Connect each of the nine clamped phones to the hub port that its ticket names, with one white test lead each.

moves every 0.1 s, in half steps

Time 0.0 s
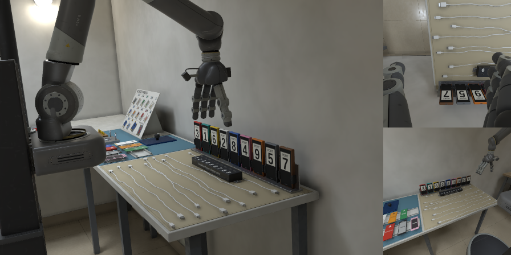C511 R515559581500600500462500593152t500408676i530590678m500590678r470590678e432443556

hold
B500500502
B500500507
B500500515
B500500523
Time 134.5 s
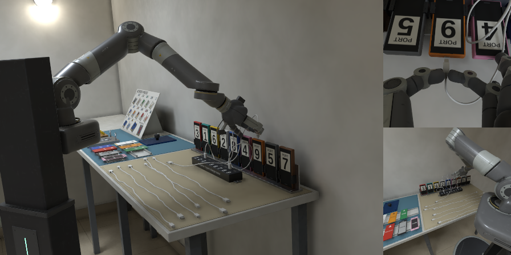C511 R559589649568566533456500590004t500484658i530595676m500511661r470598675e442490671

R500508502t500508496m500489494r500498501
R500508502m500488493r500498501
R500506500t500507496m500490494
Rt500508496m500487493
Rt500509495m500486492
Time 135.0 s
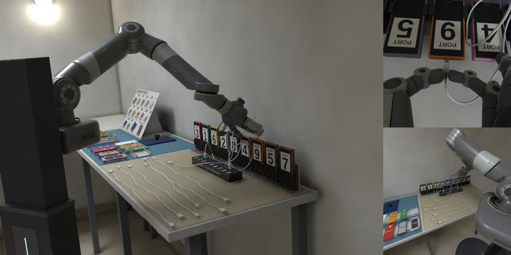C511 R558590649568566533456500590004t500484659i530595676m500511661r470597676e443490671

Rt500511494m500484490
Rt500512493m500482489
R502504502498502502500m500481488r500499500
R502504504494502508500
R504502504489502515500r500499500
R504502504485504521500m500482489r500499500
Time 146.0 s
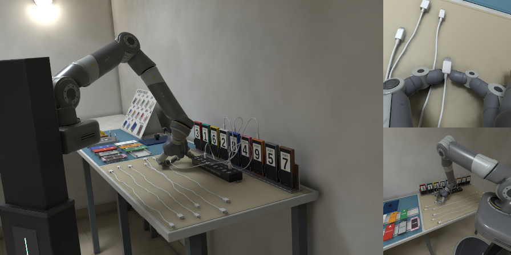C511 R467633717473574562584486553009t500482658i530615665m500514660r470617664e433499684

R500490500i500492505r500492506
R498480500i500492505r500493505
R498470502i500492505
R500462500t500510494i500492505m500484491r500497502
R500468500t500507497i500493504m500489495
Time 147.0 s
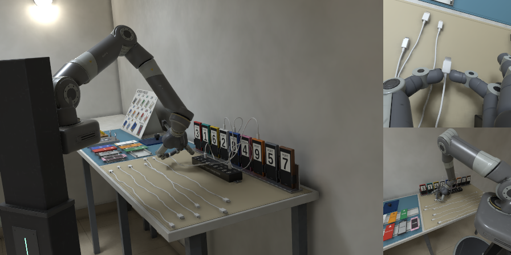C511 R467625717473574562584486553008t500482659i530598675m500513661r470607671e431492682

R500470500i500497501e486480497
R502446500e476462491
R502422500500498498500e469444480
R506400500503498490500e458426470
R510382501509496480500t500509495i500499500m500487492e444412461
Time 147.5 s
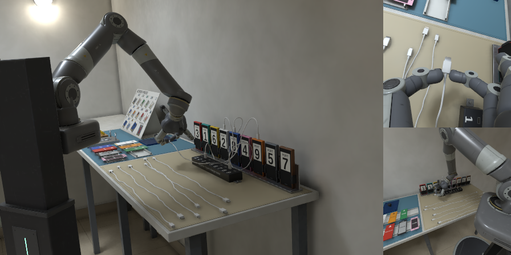C511 R468604717477574563583481553008t500482659i530595676m500513661r470607671e423480678

R516374499512496471500t500510494m500484491e434412454
R524378499514496461500t500512493m500482489e429416448
R534388498514496457500t500513492m500480487e435430448
R550394497512496455500t500514491m500478486e445444451
R571408492511498452500t500516490m500476484e462460462
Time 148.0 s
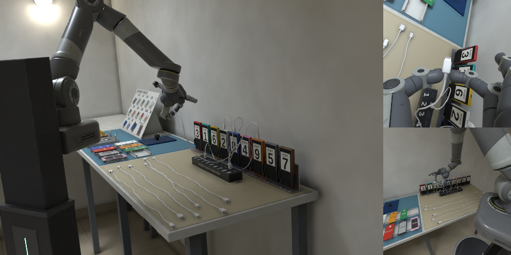C511 R479572717503570572565444551008t500482659i530594676m500513661r470607671e405459664

R593428487507502452500e483480479
R607450476503502452500e502498498
R614468460500502454500e517514513
R613478442496502454500e525520517
R604484425490502455500e527520515
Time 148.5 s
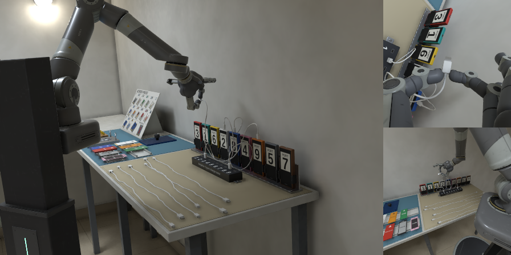C511 R506562707530563572538423551008t500482659i530594676m500513661r470607671e407459664

R593482411484502457500e523516511
R579476402480500459500e518512509
R570468396476498463500e514508505
R562460393472494464500e510506503
R554464391468492464500e512508505
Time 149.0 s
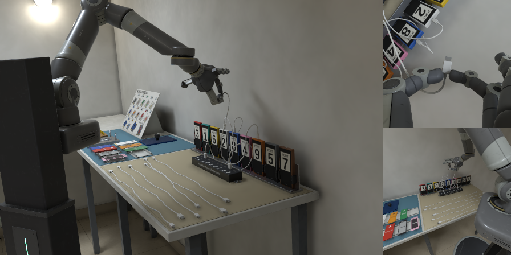C511 R530552676553561559504428570008t500481659i530594676m500513661r470607671e412461665

R546478390466490468500e520514509
R535512400463488472500e533528518
R527552413463486472500e544548530
R513584435463484474500e548564541
R504600456461482476500e541574548
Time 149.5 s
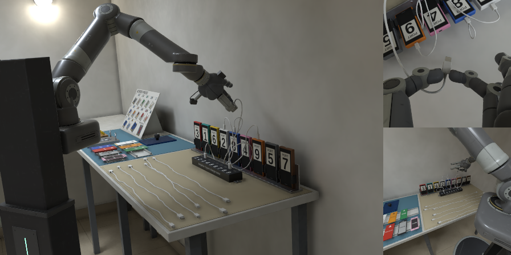C511 R537564652562564546477459588008t500481659i530594676m500513661r470607671e422471671

R498608470463480478500e539584550
R495614476465478478500e539594550
R493622480469480482500e540598542
R493628484477486487500e542598530
R491622487486492493500e541588518
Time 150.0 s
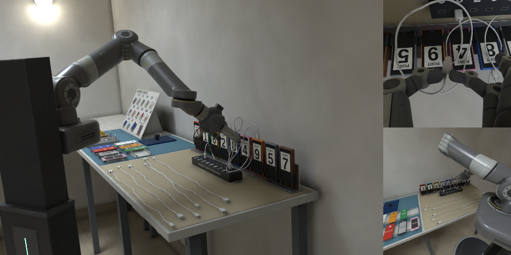C511 R536594647565565539458488590008t500481659i530594676m500513661r470607671e434497682

R491606489494496498500e538572506
R492584494e530558502
R494562496e520544501
R496542500t500515490m500478486
R498526500t500511493i500498501m500484491r500499500
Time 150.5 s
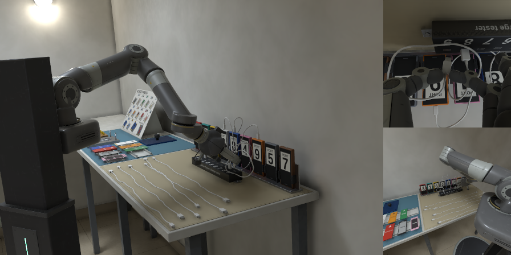C511 R534616645565566539456491589008t500481659i530594676m500513661r470607671e442512683

R498512500t500508495i500497501m500488494r500499501
R498504500i500499501r500498501
Rr500497502
Ri500502500r500498501
hold
R502500502500504500500
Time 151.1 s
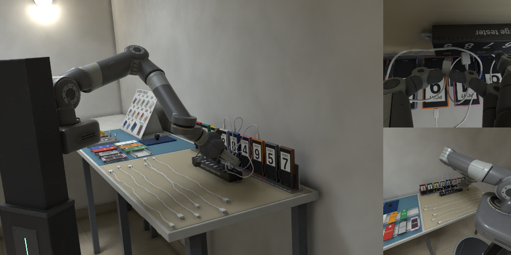C511 R534617645565566538456491589008t500482659i530594677m500513661r470604673e442513683

R502502502498508500500m500489493r500499500
R500504502498510500500
R502504500498512502500m500489494r500497501
R502504500498510502500t500508496i500500499r500496502
R500506502r500495502
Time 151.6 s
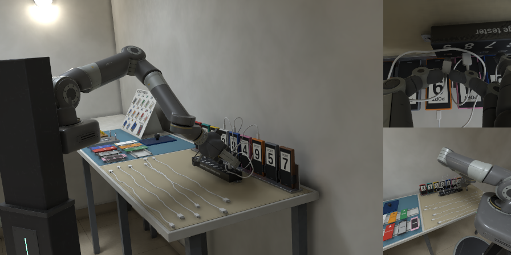C511 R535618645567567532464492593008t500482659i530594677m500513661r470601673e438513686

R500508500r500495502
R500508498502500500500
Rr500497501
hold
R500500500500500502500
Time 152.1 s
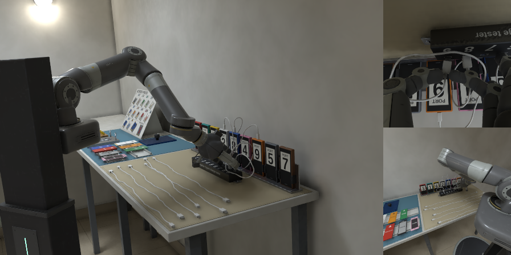C511 R534619645568566532465491593008t500482659i530594676m500513661r470595676e439514686

hold
hold
hold
R502500500498502498500
R502498500496502498500t500507496
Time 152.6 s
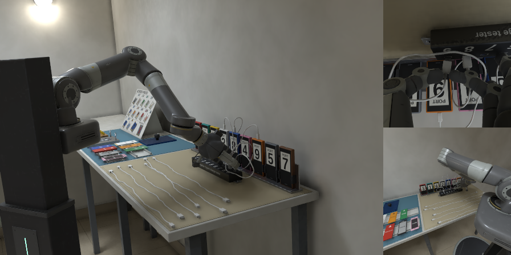C511 R535619645567567531465491593008t500482659i530594676m500513661r470594676e439514686

R500500500
R500504500500500502500
R502504500498498508500
R502504500493496514500t500508496
R502502502489494519500t500509495m500487493e498490498
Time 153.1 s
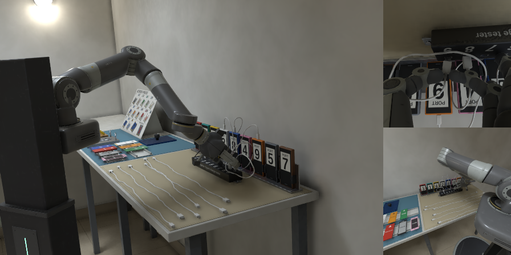C511 R535619645564571530464492593008t500482659i530594676m500513661r470594676e438513686

R500502502487492525500t500510494m500485491
R502500504483492527500t500509495m500487493
R502500504481494525500t500510494m500485492e492498506
R502500506479494525500t500511493m500484491
R500500506479496527500t500512493m500482490
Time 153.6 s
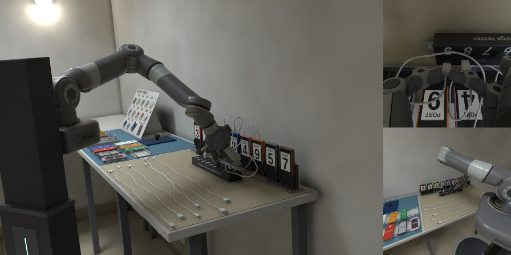C511 R534619646545586523460497592008t500482659i530594676m500513661r470594676e438511686

R502500506479498527500t500513492m500481488
R502502506479498525500
R500502508481498527500
R500504508483498527500
R502504506483500527500
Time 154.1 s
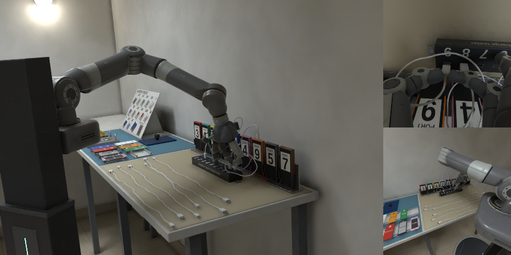C511 R534619646519598505457504590008t500481660i530594676m500512660r470594676e440513685

R502506504485500527500
R500506504491500518500
hold
R496506502500500502500
hold
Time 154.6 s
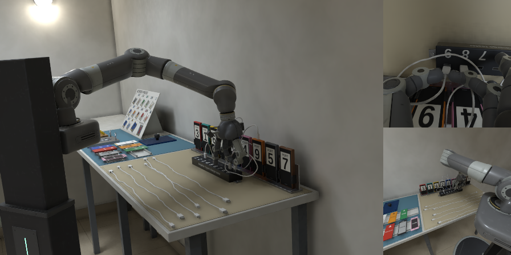C511 R534619646507600498456505590008t500481660i530594676m500512660r470594676e444515682

hold
hold
hold
hold
R498510504m500482490
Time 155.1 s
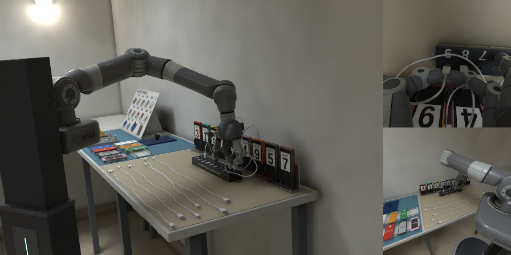C511 R534619646507600498456505590008t500481660i530594676m500512660r470594676e444515682

R498512504t500512492m500484491
R498512504t500512493m500485492
R498512506t500511493
Rm500486493
hold
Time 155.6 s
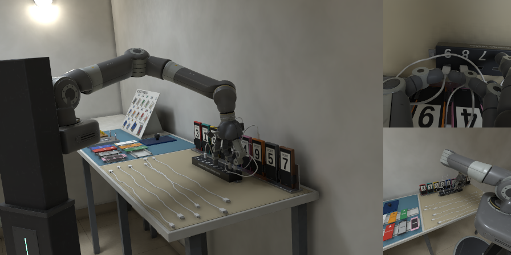C511 R534619646507600498456505590008t500481660i530594676m500512660r470594676e444515682

Rt500511494
Rm500487494
hold
Rt500510494
R498512504t500512493i500502500m500485492r500501500
R498518502t500517489i500503499m500478486r500503499
R498522500t500519488i500501500m500475484r500502499
R496526500506500504500r500499500e510514495
R494530502510500507500i500499501
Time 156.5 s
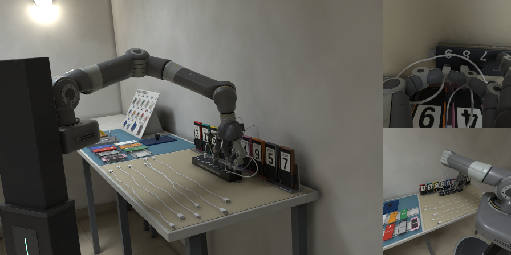C511 R535619646507600499456504590008t500481660i530596675m500512659r470596675e445516681

R494532504512500509500i500499501
R494534508514500509500
R497532512514498509500
R501530514514498509500
R499524514
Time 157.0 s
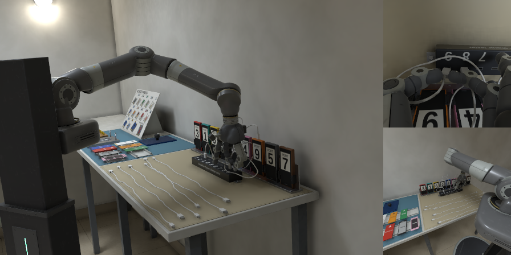C511 R534621645501600510457492590009t500480658i530595676m500512658r470595676e451514675

R497518514
R495514514
R495510512
hold
hold
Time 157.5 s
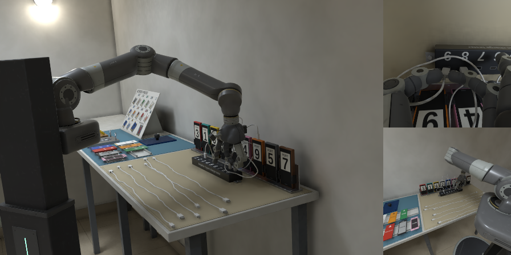C511 R534620645500599511457491590008t500480659i530595676m500512659r470595676e451513675

R497506510t500518489m500476485
R500502508t500516491m500479488r500499501
R497502510t500515492m500482489
R495502512t500514493m500483490
Rt500513493m500485491
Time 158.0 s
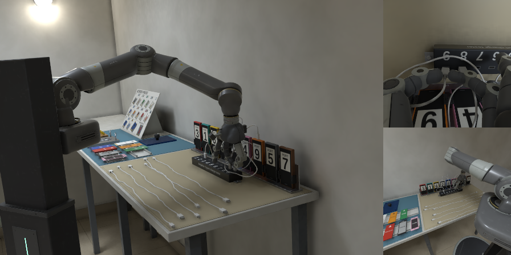C511 R534620646500599511457490590008t500481659i530595676m500512661r470594677e451513675

Rt500512494m500485491
R497504510m500485491
Rm500486491r500501500
Rt500511495
hold
Rm500487492
R500504506
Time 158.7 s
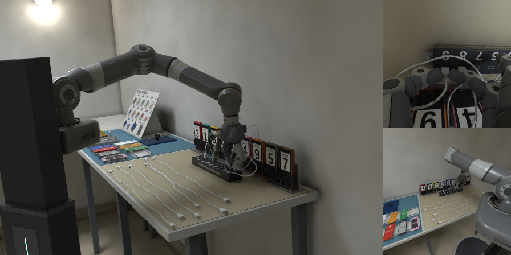C511 R534620646500599511457490590008t500481659i530595676m500512661r470595677e451513675

R500504504
R498504506t500510495
R498504508
hold
hold
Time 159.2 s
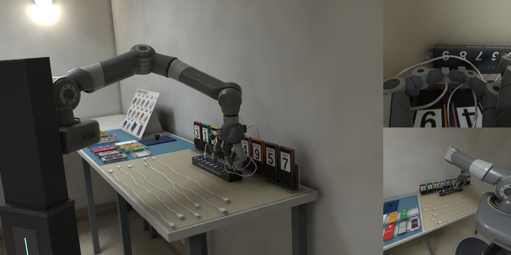C511 R534620646500599511457490590008t500481659i530595676m500512662r470595677e451513675

hold
R500504506t500515492i500503498m500479486r500503498
R500504504t500521487m500470477
R500500504t500523485i500501499m500468474r500502499
R500496506i500499500m500467474r500499500
R500500506i500498501
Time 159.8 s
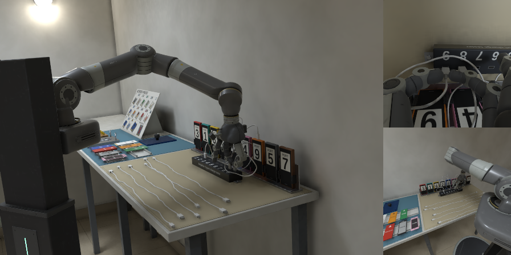C511 R534620646500599511457490589007t500482659i530597675m500513662r470597675e451512675

R500506506502500500500t500523485i500498501r500498501
R500510506
R500514506
R500520506
R498524506
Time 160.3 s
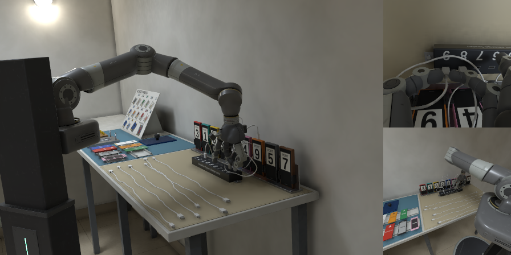C511 R534620646500599511456490589008t500482659i530595676m500513662r470595676e451513675

R498526506
R500528508
R500528508
R502528508
R502522508
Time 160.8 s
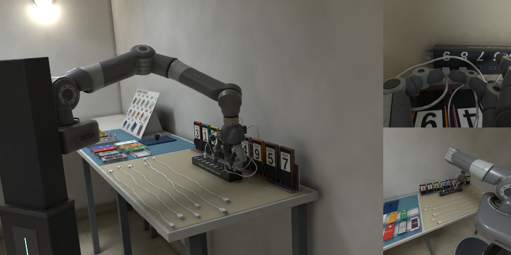C511 R534621646500599512456490589008t500482658i530595676m500514661r470595676e452513674

R500518508
R500512508
R500508508
hold
R500508506
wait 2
R500502508t500521487i500502499m500469477r500502499
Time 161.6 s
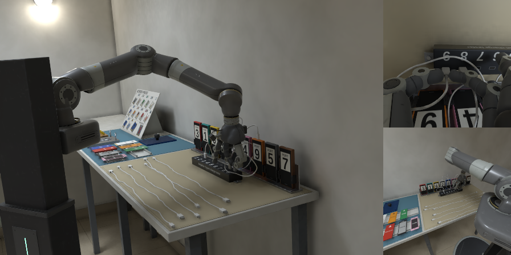C511 R534621646500599511456490589008t500482659i530595676m500513662r470595676e451513674

R500498508t500512492i500514493m500482487r500514493
R500492506t500502497i500521487m500498496r500520488
R500486506t500498499i500525483m500505498r500520488
R500474504t500497499i500516489r500515489
R500466500i500510492m500507501r500512490
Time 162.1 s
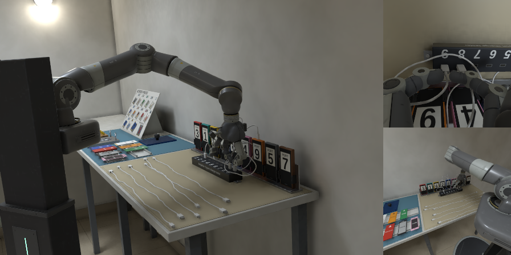C511 R534619646499599512456489589008t500483657i530618662m500514659r470615665e451511674

R500454498t500498501i500504496m500503501r500507494e492478500
R500440498e488470499
R498428496e488460493
R500418494e489454489
R500412494e487452487
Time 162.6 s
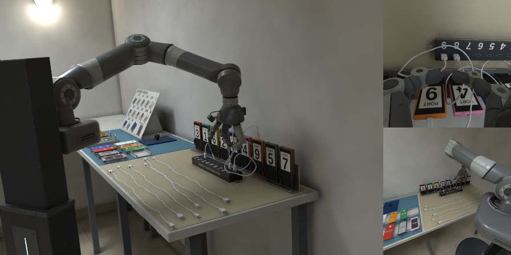C511 R534600646500599512457489589015t500480658i530624657m500518660r470625657e447501673

R498410494e485452487
R492424494e485458489
R488442493e484466493
R486464493e488478497
R488480493
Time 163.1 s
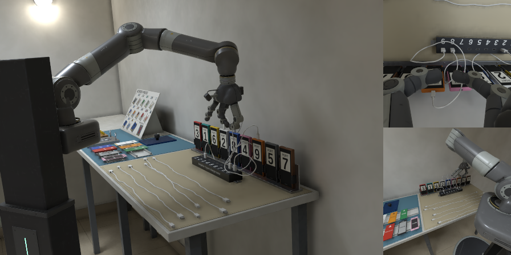C511 R532582644500599512457489589015t500480658i530624657m500518660r470625657e443490671

R492492496
hold
hold
hold
R476498509
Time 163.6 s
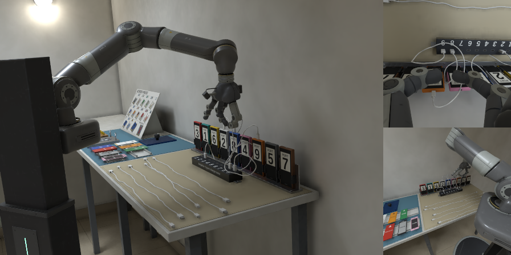C511 R530581643499599512457489589015t500480658i530624657m500518660r470624657e442490672

R447494521502502502500
R423500548508512508500
R416512568511522517500
R424522570515530525500
R432524566518534529500e490484493
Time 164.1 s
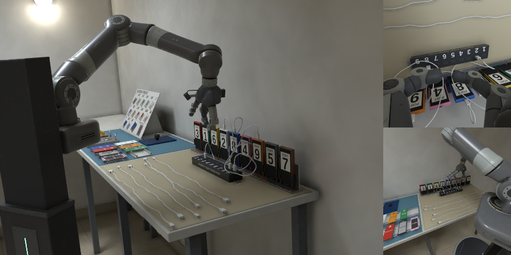C511 R512583657491598520472478593015t500480658i530624657m500518660r470624657e431483676

R438524565518534529500
R438526567518534531500
R438526571516536531500
R438528571514536531500
R436530575512536531500
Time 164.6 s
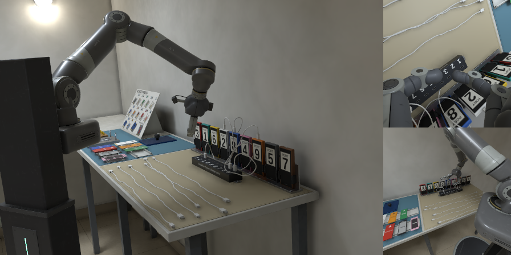C511 R494590677476588541513461591015t500480658i530624657m500518660r470624657e429479673

R436532575510536531500e496500504
R434534577508538530500e491504510
R434536581506538530500e487502511
R434538581503538528500e481502513
R434540583501540526500e473502517
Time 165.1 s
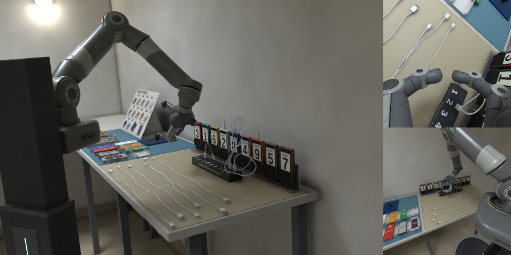C511 R474600701470577557559467574015t500480658i530624657m500518660r470624657e426479676

R432542582499542526500e467504522
R431544584495542524500
R431548584495540520500
R433552585495538518500
R440554573495526512500e462524534
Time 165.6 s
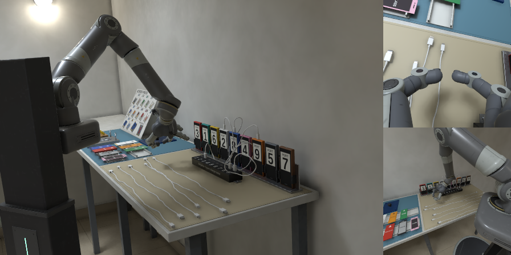C511 R456614725478574564587485547015t500480658i530624657m500518660r470624657e416481683

R453552562498512504500e468532534
R470544540500504500500e483532525
R483536521
R496520506
hold
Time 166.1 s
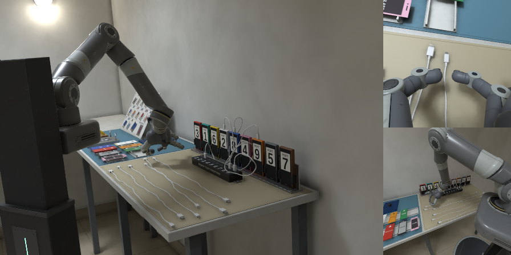C511 R450623733479574564589486545015t500480658i530624657m500518660r470624657e412488689

hold
R500498500
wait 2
R498506508
R495514518
R490530532500502500500
